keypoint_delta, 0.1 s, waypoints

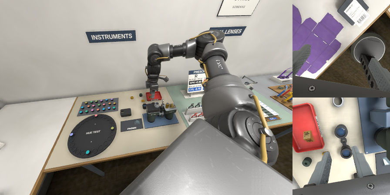R 41 473 519, -1 100 0, 18 1 -98, 39. L -613 196 -164, 0 100 0, 78 0 63, 110. Base. Head -39 44. Camera 1465, 0 70 72, 100 0 0

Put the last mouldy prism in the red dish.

R571461443500500498501500499 L500500499 B500500500 E503500
